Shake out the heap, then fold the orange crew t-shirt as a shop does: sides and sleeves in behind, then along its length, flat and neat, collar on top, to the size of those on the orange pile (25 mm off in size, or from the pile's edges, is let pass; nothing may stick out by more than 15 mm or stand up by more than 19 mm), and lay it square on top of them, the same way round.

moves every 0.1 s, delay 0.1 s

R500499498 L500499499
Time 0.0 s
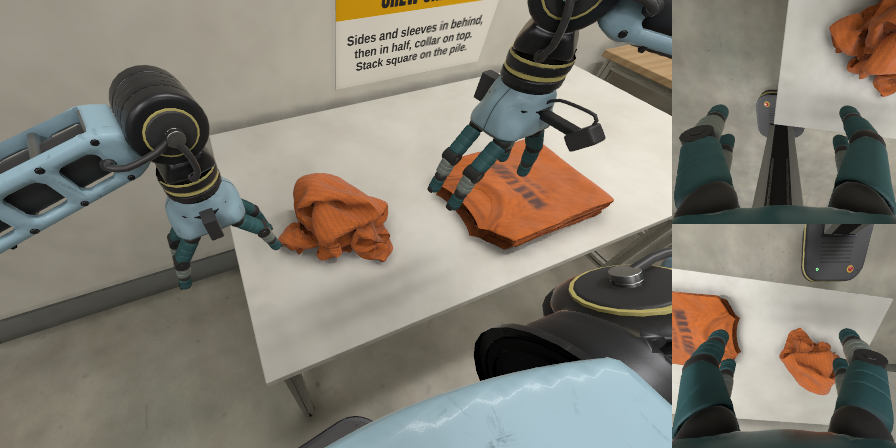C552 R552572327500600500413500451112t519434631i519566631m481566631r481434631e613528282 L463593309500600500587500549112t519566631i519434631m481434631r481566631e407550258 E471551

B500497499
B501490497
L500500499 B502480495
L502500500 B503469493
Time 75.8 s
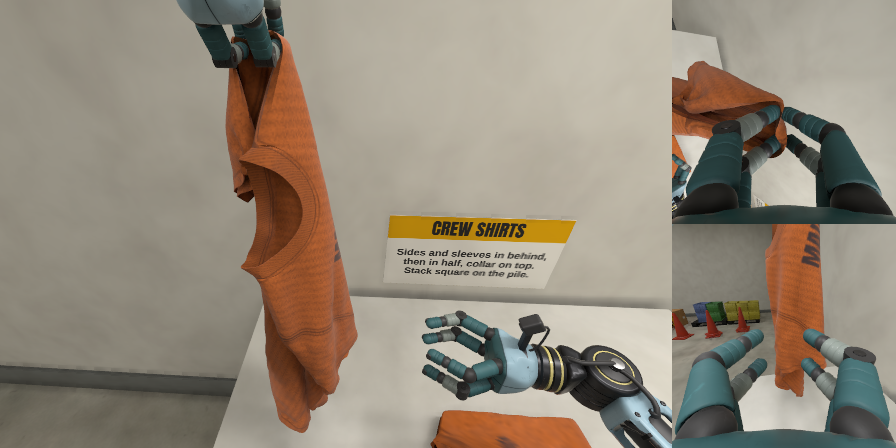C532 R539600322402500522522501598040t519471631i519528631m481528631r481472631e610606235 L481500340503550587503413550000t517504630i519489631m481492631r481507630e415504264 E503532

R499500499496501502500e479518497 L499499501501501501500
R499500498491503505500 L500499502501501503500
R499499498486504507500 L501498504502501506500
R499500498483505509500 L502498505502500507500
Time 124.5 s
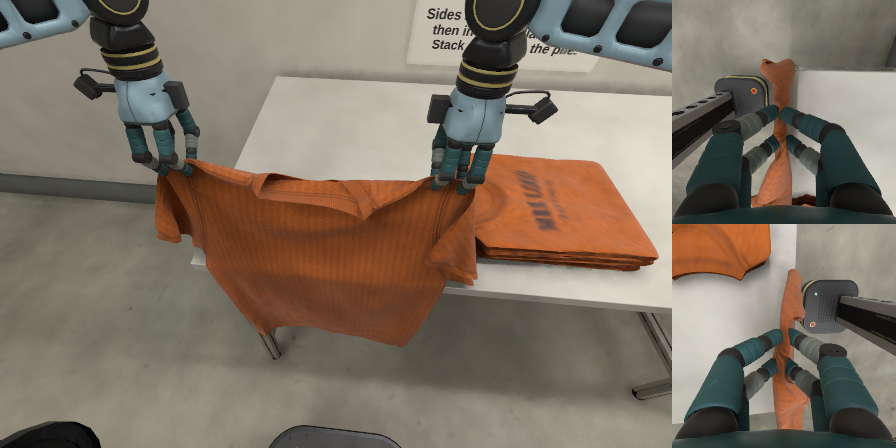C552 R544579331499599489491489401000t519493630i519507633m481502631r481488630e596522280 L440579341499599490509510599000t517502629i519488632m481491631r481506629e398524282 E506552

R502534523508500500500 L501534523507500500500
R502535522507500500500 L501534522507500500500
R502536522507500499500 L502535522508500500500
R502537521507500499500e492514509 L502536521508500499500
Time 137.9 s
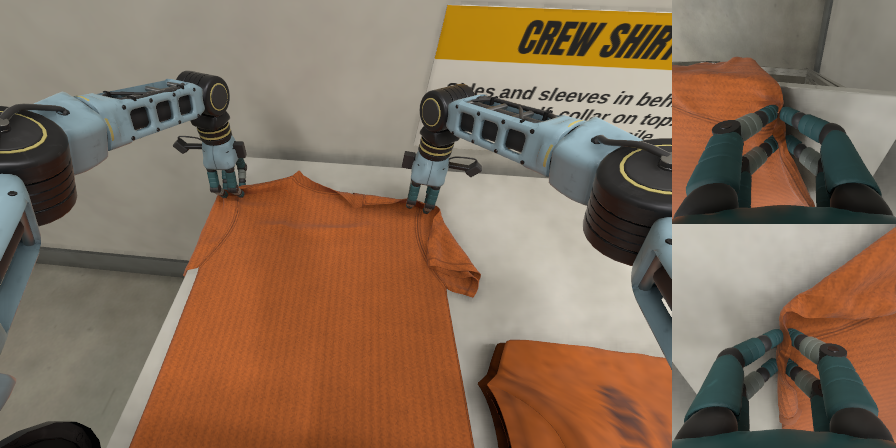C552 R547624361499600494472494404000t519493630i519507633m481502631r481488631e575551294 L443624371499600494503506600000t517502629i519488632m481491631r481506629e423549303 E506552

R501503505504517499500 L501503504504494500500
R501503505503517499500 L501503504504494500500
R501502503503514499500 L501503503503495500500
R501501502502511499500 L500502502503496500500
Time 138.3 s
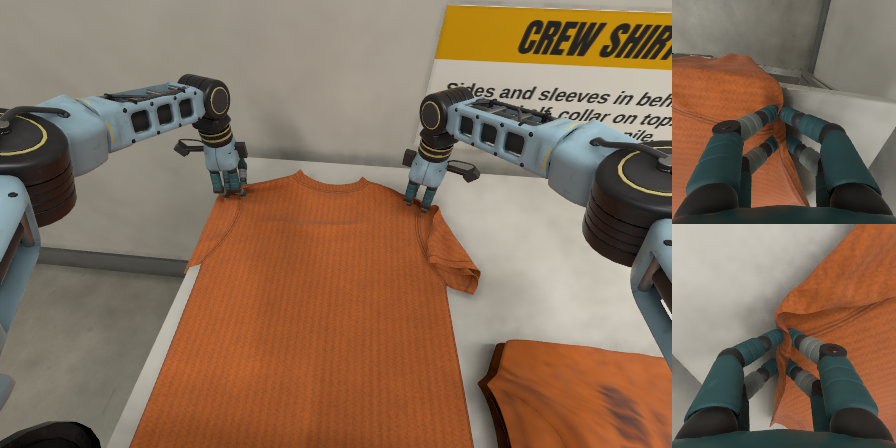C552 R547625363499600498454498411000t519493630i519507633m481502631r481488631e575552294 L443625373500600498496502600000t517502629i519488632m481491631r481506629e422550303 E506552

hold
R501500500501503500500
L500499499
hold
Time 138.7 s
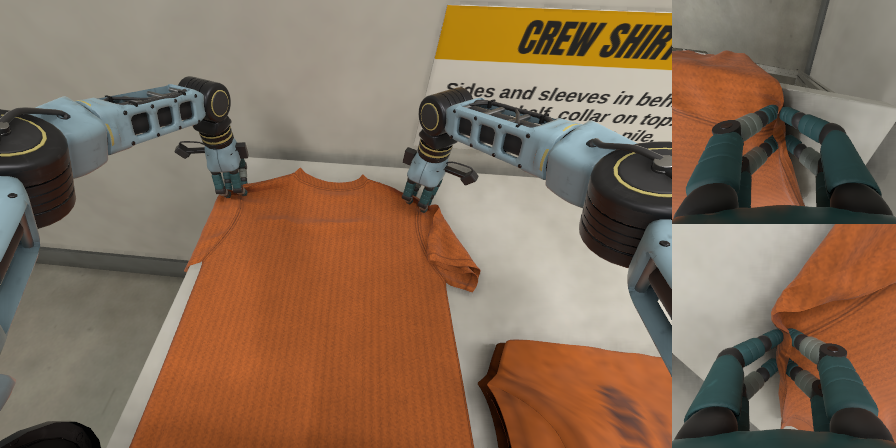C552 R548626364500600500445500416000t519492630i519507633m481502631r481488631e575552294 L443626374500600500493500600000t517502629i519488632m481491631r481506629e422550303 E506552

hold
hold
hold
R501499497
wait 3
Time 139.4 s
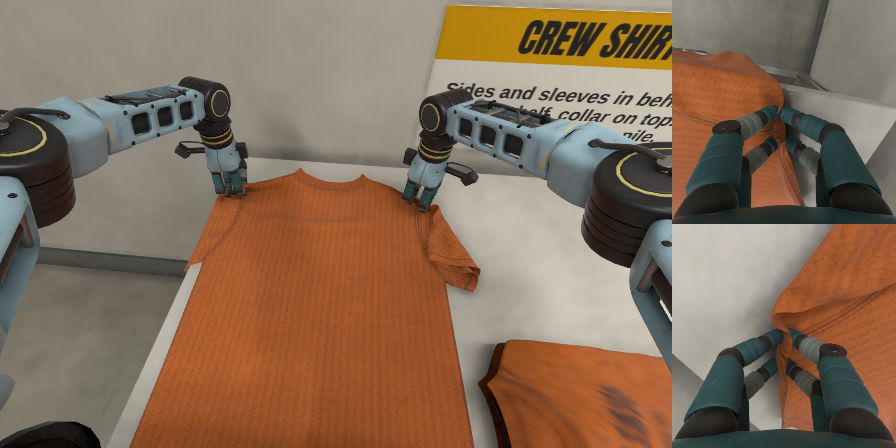C552 R548626364500600500445500416000t519492630i519507633m481502631r481488631e575552294 L443626374500600500493500600000t517502629i519488632m481491631r481506629e422550303 E506552

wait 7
Ri500455459
R500498498t500523486i500462470m500467473r500535476 L500498498t501480486i500538473m500534474r500469477
R500497498t500504496i500487489m500492491r500514492 L500497498t501501497i500515491m500511492r500492494
Rt500486501i500513498m500518500r500492500 Lt501519501i500492498m500488499r500515501
Rt500481501i500519498m500523500r500486500 Lt501523502i500485499m500483500r500520502
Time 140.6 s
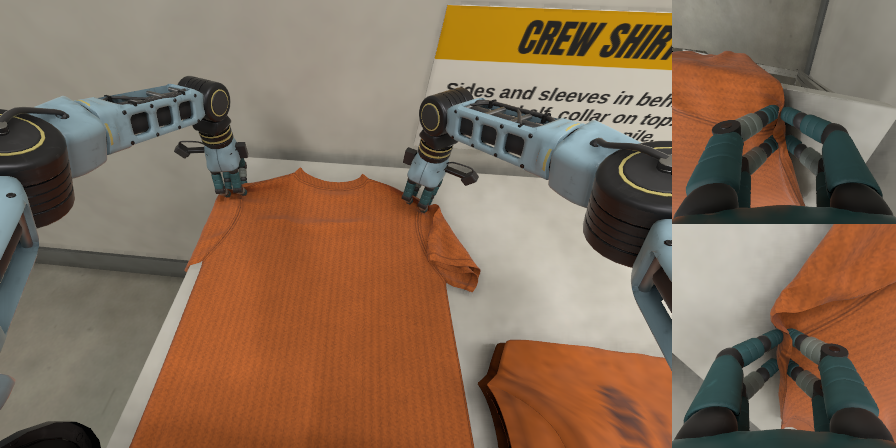C552 R548626364500600500445500416000t519492629i519508632m481504630r481488630e575552294 L443626374500600500493500600000t518505628i519489631m481491630r481507629e422550303 E506552

Rt500480502i500522500m500525501r500482502 L501498499t501523503i500481501m500480501r500523503
R501499499t500491500i500512500m500513500r500489501 Lt500510501i500489501m500489501r500512501
Rt500498500i500504500m500504500r500496500 Lt500502501i500496501m500496501r500504501
Rt500502500 L500499498t500498500r500499500
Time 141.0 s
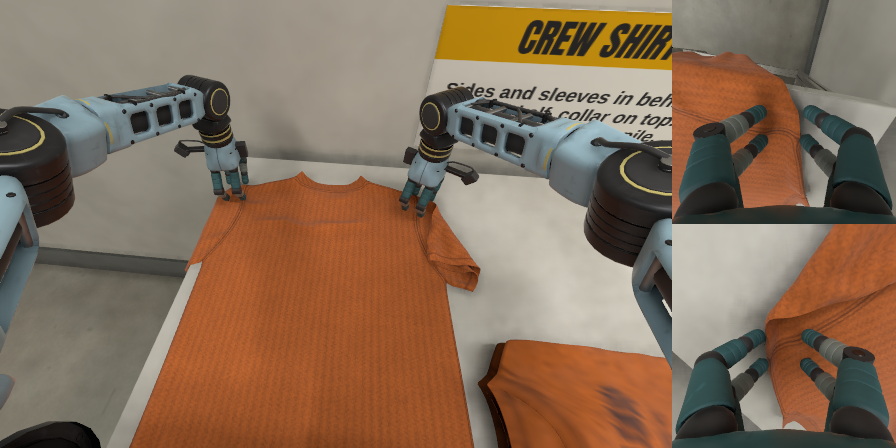C552 R548625364500600500445500416037t519473631i519526631m481527631r481474631e575552294 L443626374500600500493500600037t519528631i519474631m481474631r481527631e422549303 E506552

R500499498t500501500i500498500m500498500r500502500 Lm500501500
Rt500506499i500490498m500490498r500510498 Li500501500
Rt500510497i500484495m500484495r500517495
Rt500509498i500486496m500486496r500515496
Ri500493499m500493499r500507499
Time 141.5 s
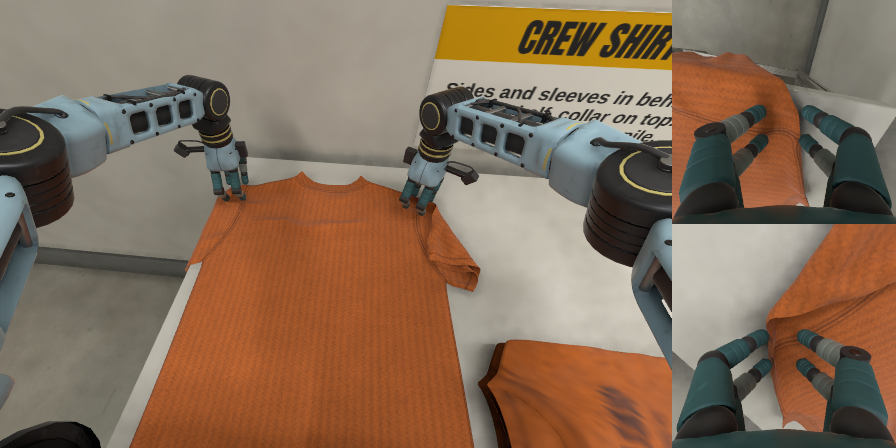C552 R548625364500600500445500416023t519479630i519518629m481519629r481481629e575552294 L443626374500600500493500600036t519526631i519474631m481474631r481526631e422549303 E506552

Rt500501501i500500501m500500501r500500501
Ri500503502m500503502r500497502
Ri500503502m500503502r500497502
Rt500499501i500503502m500503502
Rr500498501 L501499498
Rr500498501
Ri500501501
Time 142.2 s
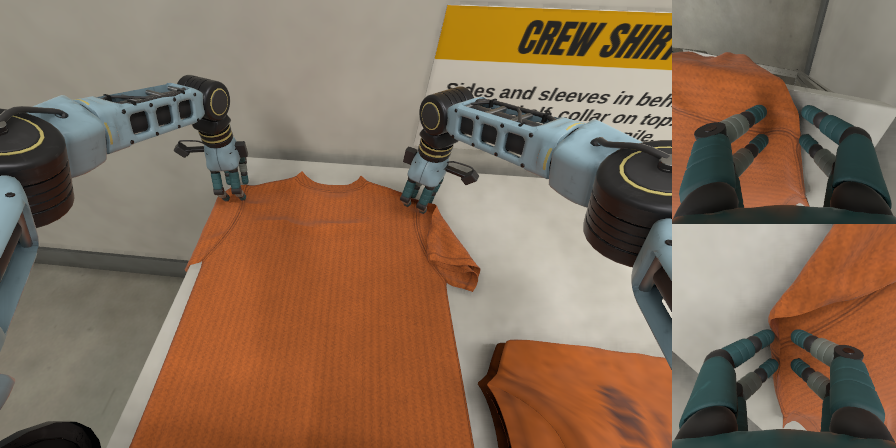C552 R548625364500600500445500416017t519482630i519515630m481516630r481485630e575552294 L443626374500600500493500600035t519526631i519474631m481474631r481526631e422549303 E506552

hold
Rm500501500
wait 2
R501493498 L500492498
R501486498i500501500e499492501 L500485498
R501476497e501486500 L500475497
R500470496e503484499 L500469496
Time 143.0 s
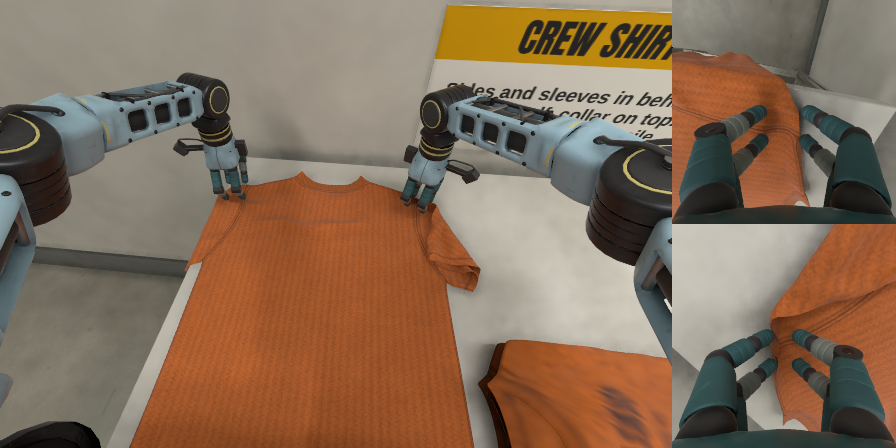C552 R548624364500600500445500416018t519482630i519516631m481517630r481484630e576551294 L443624374500600500492500600035t519526631i519474631m481474631r481526631e421548302 E506552

R500468495500497500500t500492501i500509500m500509501r500490501e504483498 L500466495
R501469494500493500500 L499467493501501500500
R504472491500489500500 L498469491501503499500
R506473489500487500500 L497470488501504499500e487482492
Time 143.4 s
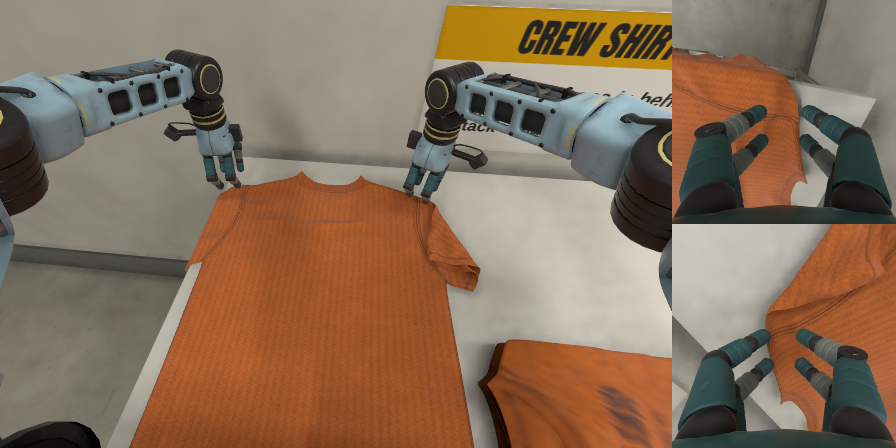C552 R548614363500600500448500415029t519477631i519522631m481522631r481478631e578544293 L443614373500600501493499600035t519526631i519474631m481474631r481526631e418543301 E506552

R507474486500485500500 L495470485502504500500
R510475483499484500500 L494471482502504500500
R513476480499484500500 L492473478502504500500
R515477477499484500500 L491474476501504500500
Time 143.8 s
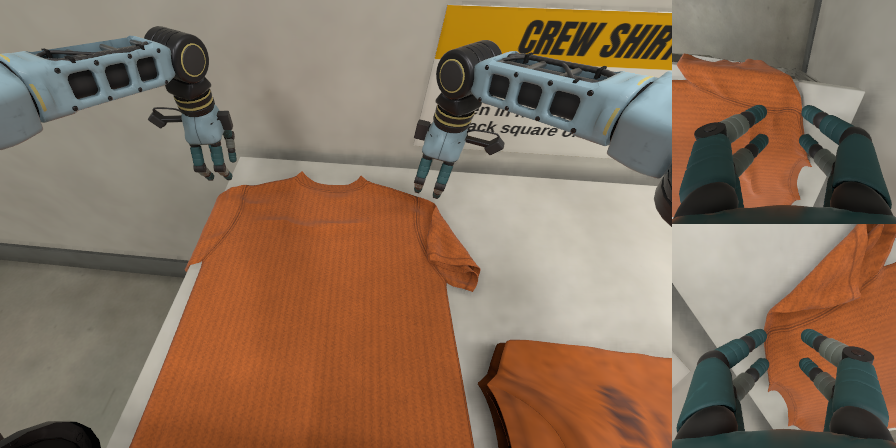C552 R550605359500600501462500408035t519475631i519526631m481525631r481475631e584539291 L442604369500600503497497600035t519526631i519474631m481474631r481526631e412537297 E506552

R517479474500484500500 L489475473501504500500
R519480471500484500500 L488475470501504500500
R521482469500484500500e530487479 L487477467502504500500
R523483466499484500500 L486478464502504500500
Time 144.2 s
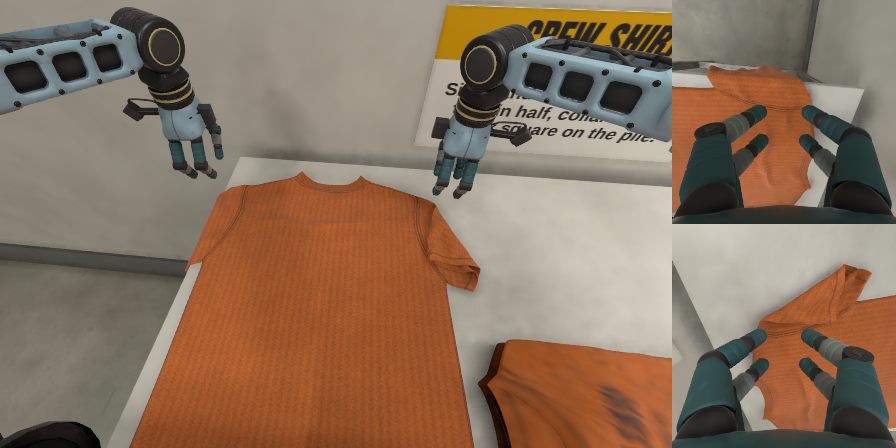C552 R555598352500600501480501402035t519474631i519526631m481525631r481475631e594534285 L438596361500600505502495600035t519526631i519474631m481474631r481526631e403533290 E506552

R525485464499484500500 L485481461501504500500
R526488463499485500500 L484482461501504500500e473501469
R524491466499487500500 L486486465500504500500e477503472
R520494472499489500500 L488490471500503500500e483503478
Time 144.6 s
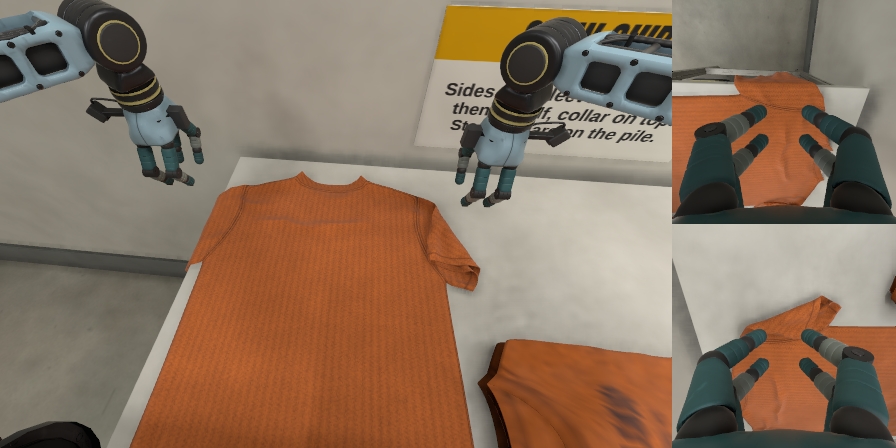C552 R563593341500600501498501400035t519474631i519526631m481525631r481474631e606531277 L434589349501600508506492599035t519526631i519474631m481474631r481526631e392532280 E506552

R512497482 L493494481
R506499491
R502500497
hold
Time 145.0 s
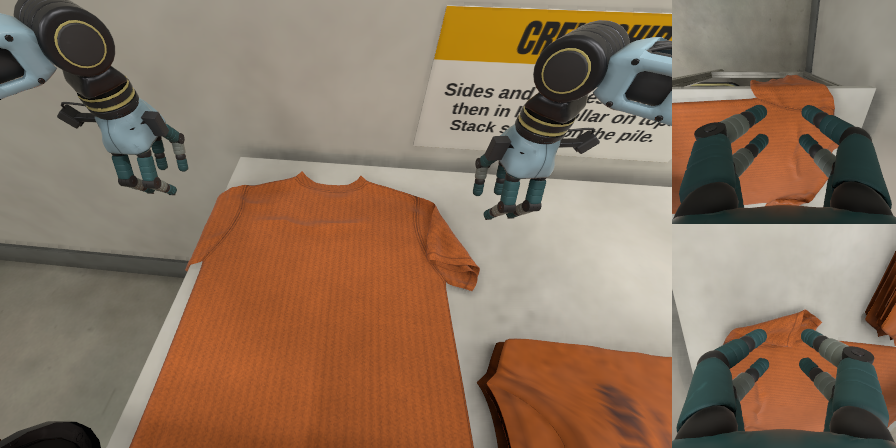C552 R568592334500600501507501400035t519474631i519526631m481525631r481474631e612531271 L431587342501600509509491599035t519526631i519474631m481474631r481526631e388533274 E506552

L500500499500500500500
hold
B498500500
B491501500
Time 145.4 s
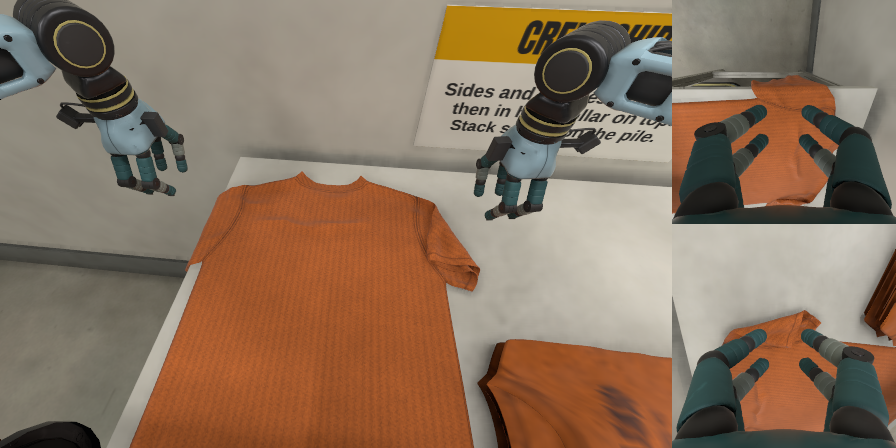C552 R568592334500600500508500400035t519474631i519526631m481525631r481474631e612531271 L431587342501600508509491599035t519526631i519474631m481474631r481526631e387534273 E506552

B481502500
B470502500
B460503499
B451504499
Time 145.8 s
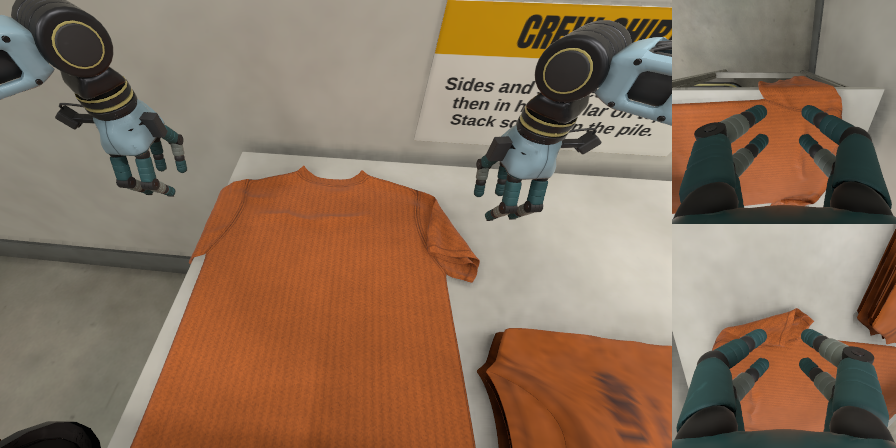C552 R568592333500600500507500400035t519474631i519526631m481525631r481474631e612531269 L430587341501600508509492599035t519526631i519474631m481474631r481526631e387533271 E506552

B444504499
B438504500
B434505499
B431506499
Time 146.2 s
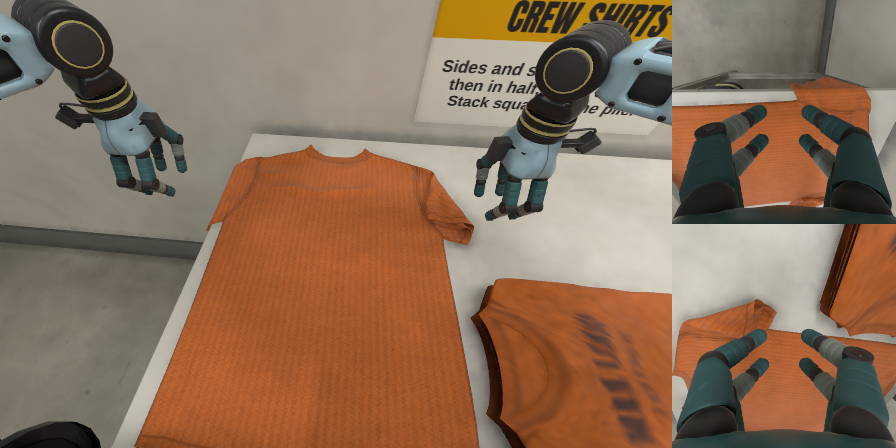C552 R568592333500600500507500400035t519474631i519526631m481525631r481474631e612531270 L430587342501600508509491599035t519526631i519474631m481474631r481526631e387534272 E506552

B430506499
B430505499
B432505499
B435505499
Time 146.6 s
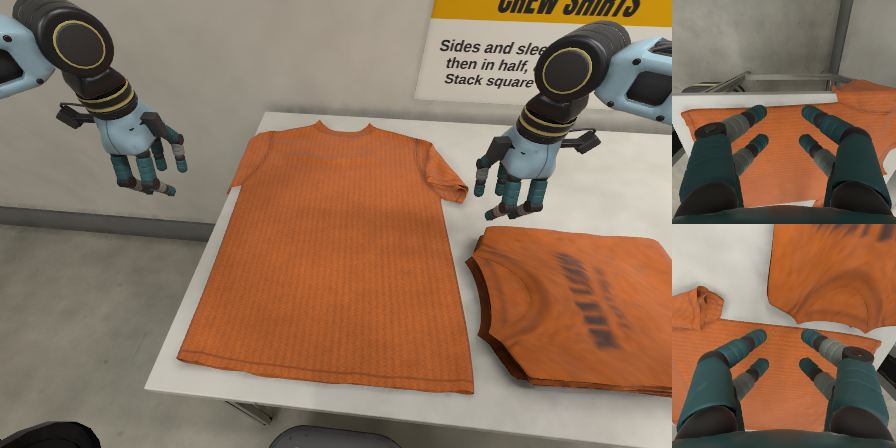C552 R568592334500600500507500400035t519474631i519526631m481525631r481474631e612531271 L431587342501600509509491599035t519526631i519474631m481474631r481526631e388534273 E506552

B440504500
B447504500
B456503500
B464503499
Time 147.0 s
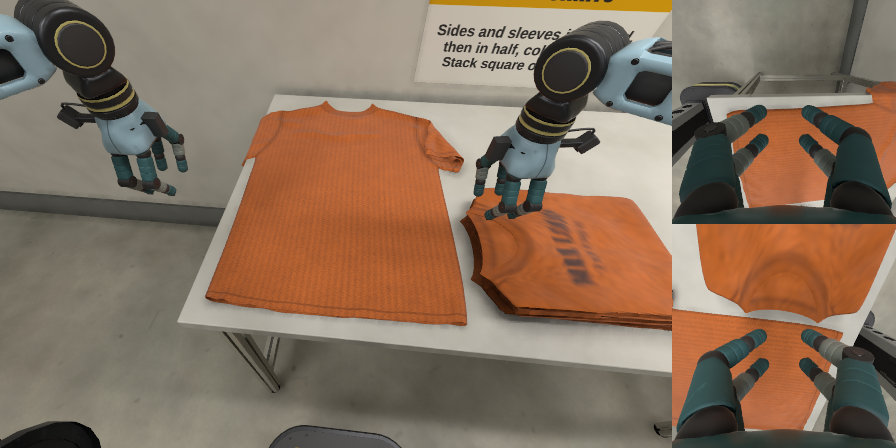C552 R568592334500600500507500400035t519474631i519526631m481525631r481474631e612531272 L431587343501600509509491599035t519526631i519474631m481474631r481526631e388534274 E506552

B474502499
B484501500
B494501500
B498505497
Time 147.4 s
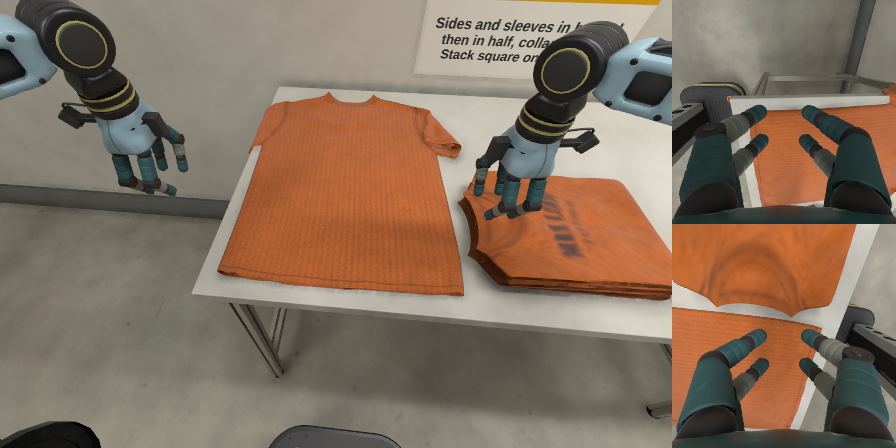C552 R568592335500600500507500400035t519474631i519526631m481525631r481474631e612531272 L431587343501600509509491599035t519526631i519474631m481474631r481526631e388534275 E506552

B498511491
B495518486
B492525481
B490533476
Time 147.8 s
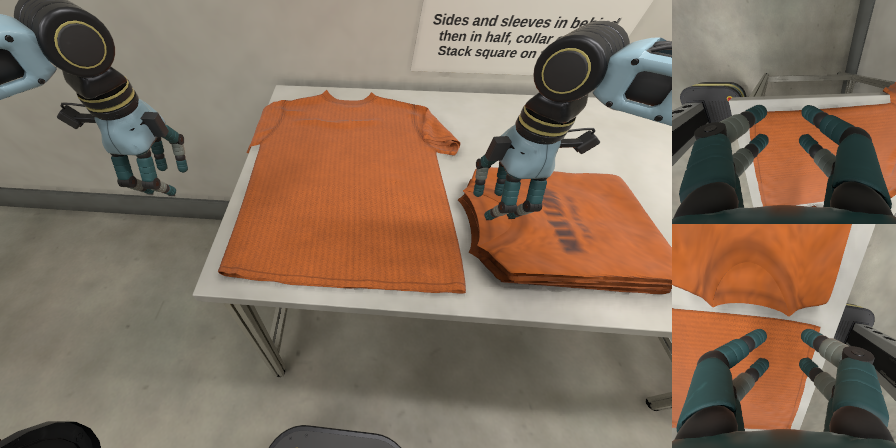C552 R568592334500600500507500400035t519474631i519526631m481525631r481474631e611531270 L430587342501600508509492599035t519526631i519474631m481474631r481526631e387533272 E506552

B489539471
B488545467
B486550463
B485555459
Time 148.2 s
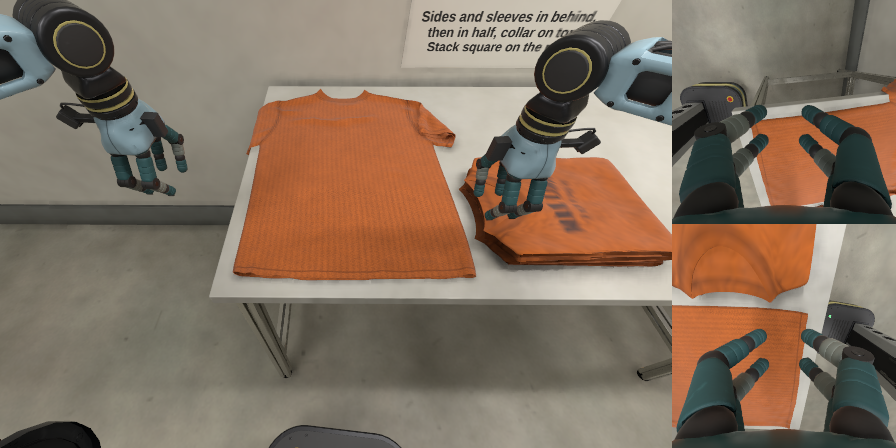C552 R568592334500600500507500400035t519474631i519526631m481525631r481474631e611531271 L430587342501600509509491599035t519526631i519474631m481474631r481526631e387534273 E506552

B484560456
B483564453
B482567450
B482569449
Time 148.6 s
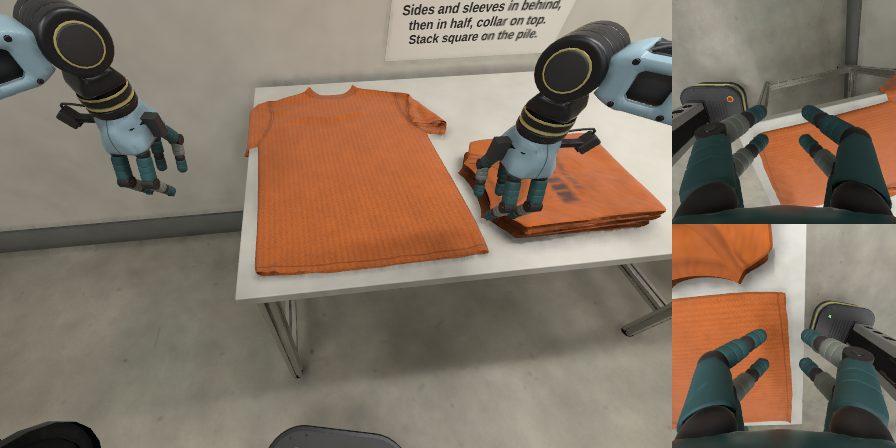C552 R568592334500600500507500400035t519474631i519526631m481525631r481474631e611531271 L430587342501600509509491599035t519526631i519474631m481474631r481526631e387534273 E506552

B482571448
B482572447
B481572446
B481572447
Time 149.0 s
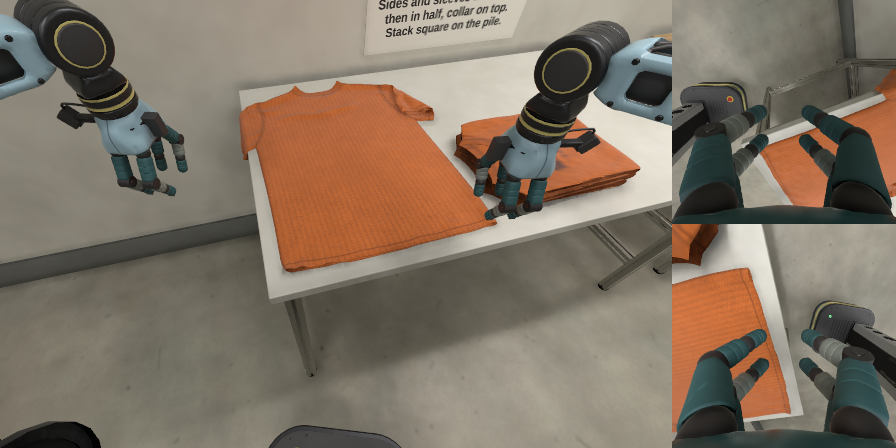C552 R568592334500600500507500400035t519474631i519526631m481525631r481474631e611531271 L431587342501600509509491599035t519526631i519474631m481474631r481526631e387534274 E506552

B482571448
B482568449
B483565451
B484562454
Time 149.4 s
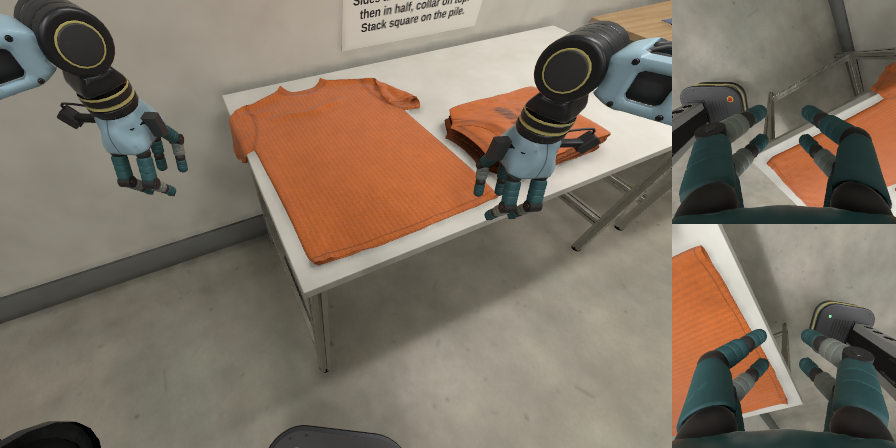C552 R568592334500600500507500400035t519474631i519526631m481525631r481474631e612531271 L431587342501600509509491599035t519526631i519474631m481474631r481526631e388534274 E506552

B485558457
B485553460
B486548464
B488543469
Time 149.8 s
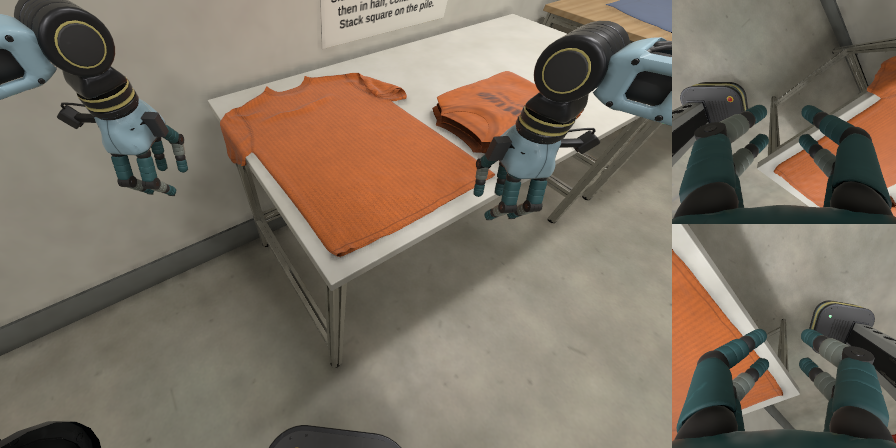C552 R568592334500600500507500400035t519474631i519526631m481525631r481474631e612531271 L431587342501600508509491599035t519526631i519474631m481474631r481526631e388533274 E506552

B490536473
B492530478
B493523483
B495516489
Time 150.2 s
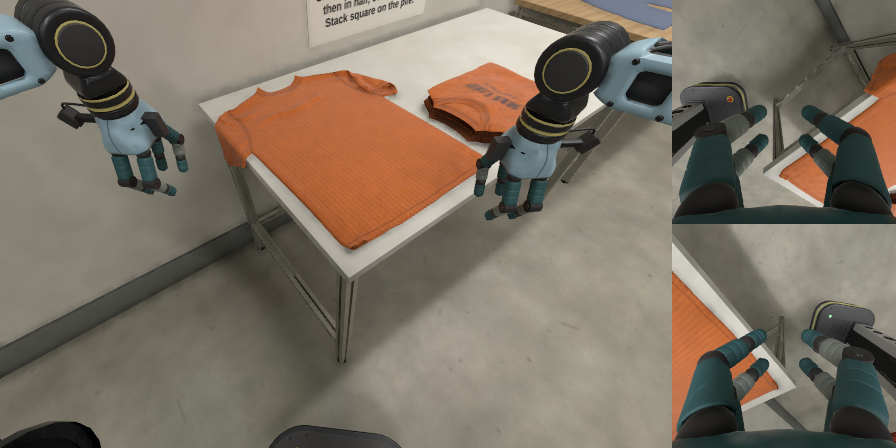C552 R568592334500600500507500400035t519474631i519526631m481525631r481474631e612531271 L431587342501600509509491599035t519526631i519474631m481474631r481526631e388533274 E506552

B497508494
B500504496
B501506494
B503513488
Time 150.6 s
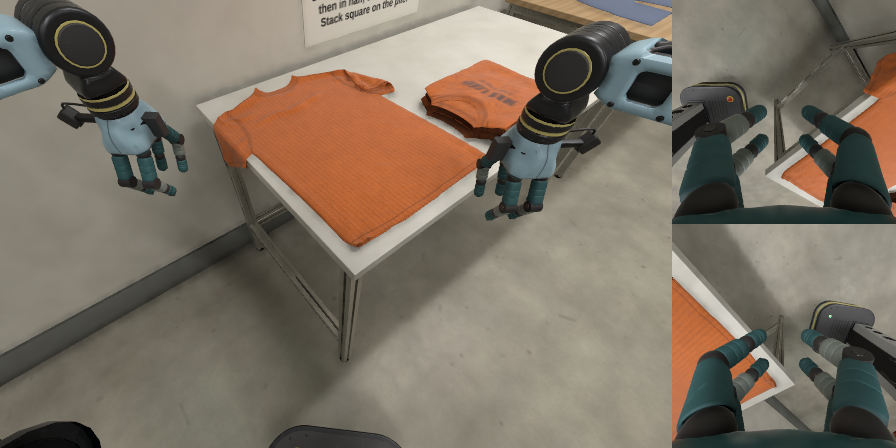C552 R568592334500600500507500400035t519474631i519526631m481525631r481474631e612531271 L431587342501600509509491599035t519526631i519474631m481474631r481526631e388533274 E506552

B504522482
B506530475
B507536469
B509542463
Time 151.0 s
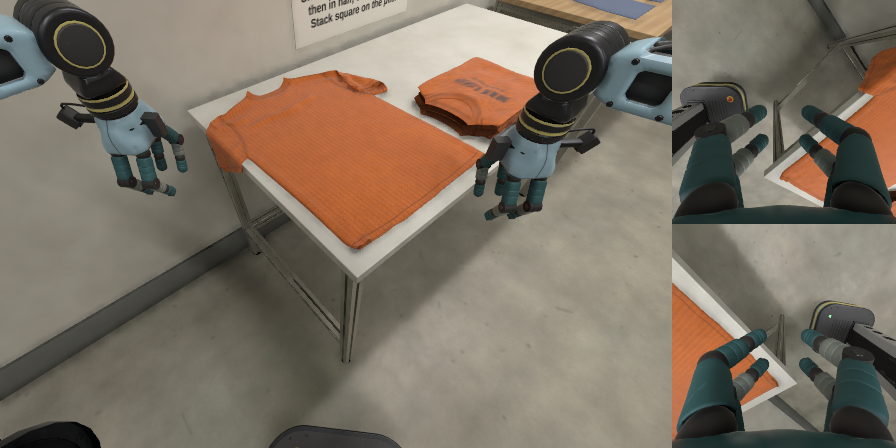C552 R568592334500600500507500400035t519474631i519526631m481525631r481474631e611531271 L430587342501600509509491599035t519526631i519474631m481474631r481526631e387534273 E506552

B510548458
B511554454
B513558450
B514562446
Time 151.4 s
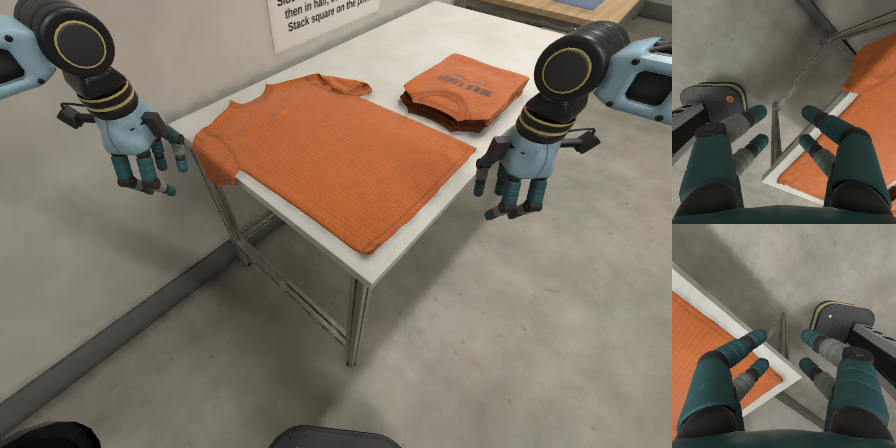C552 R568592334500600500507500400035t519474631i519526631m481525631r481474631e611531271 L430587342501600509509491599035t519526631i519474631m481474631r481526631e387534274 E506552

B515565443
B515567441
B516569440
B516570440
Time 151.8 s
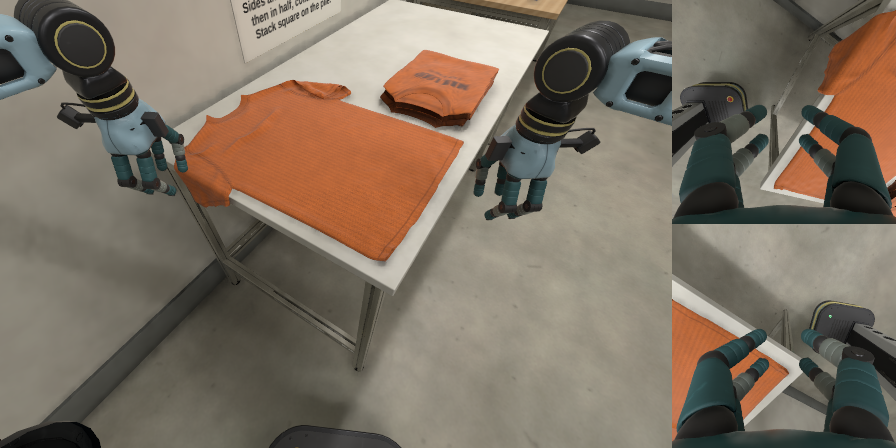C552 R568592334500600500507500400035t519474631i519526631m481525631r481474631e612531271 L431587342501600509509491599035t519526631i519474631m481474631r481526631e388534274 E506552

B516569440
B516568441
B515566442
B514564444
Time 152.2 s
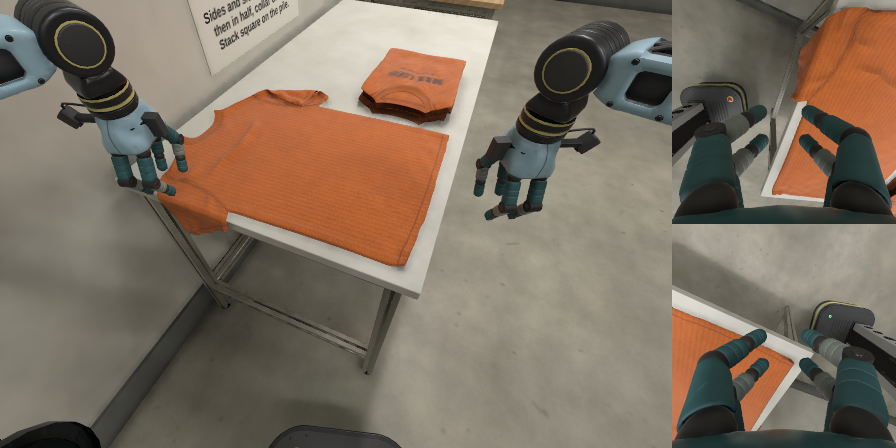C552 R568592334500600500507500400035t519474631i519526631m481525631r481474631e612531271 L431587342501600508509491599035t519526631i519474631m481474631r481526631e388534274 E506552

B514560447
B513556451
B511552456
B509546460
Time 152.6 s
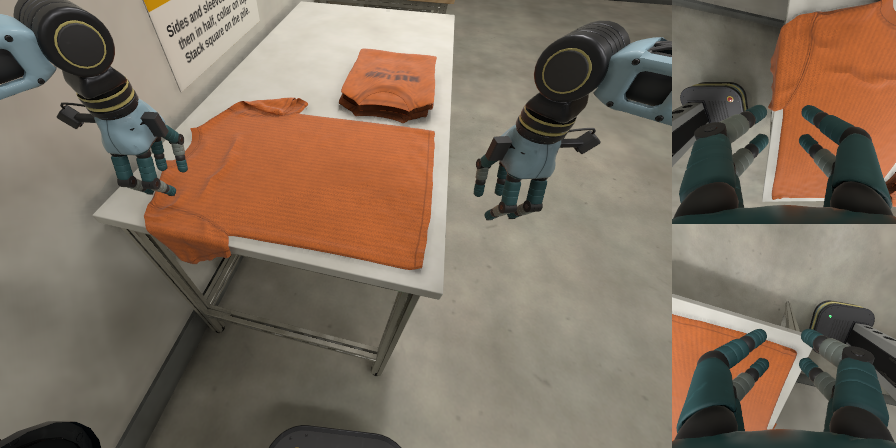C552 R568592334500600500507500400035t519474631i519526631m481525631r481474631e612531271 L431587342501600508509491599035t519526631i519474631m481474631r481526631e388534274 E506552

B508540465
B507533471
B505526478
B504519484
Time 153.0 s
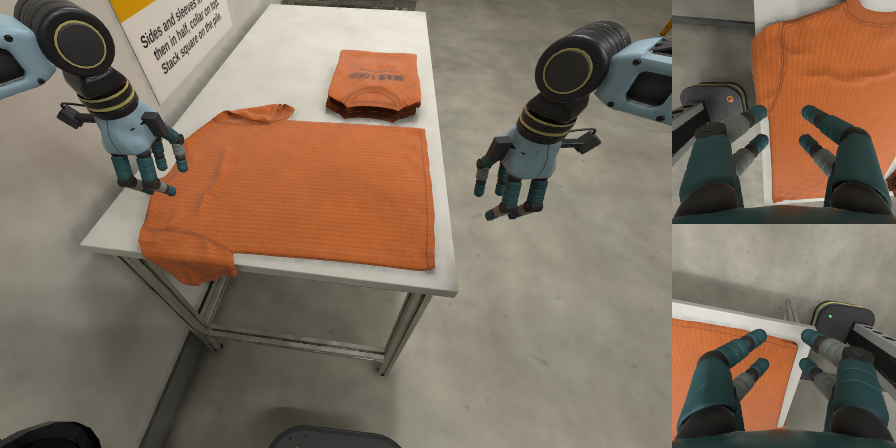C552 R568592334500600500507500400035t519474631i519526631m481525631r481474631e612531271 L431587342501600508509491599035t519526631i519474631m481474631r481526631e388533273 E506552

B502511490
hold
hold
hold
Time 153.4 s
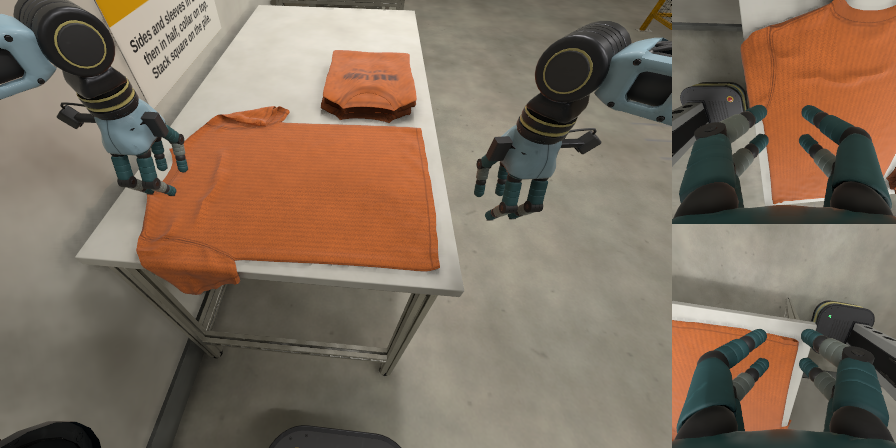C552 R568592334500600500507500400035t519474631i519526631m481525631r481474631e613531270 L431587342501600508509492599035t519526631i519474631m481474631r481526631e388533273 E506552

hold
hold
E500502
E500508
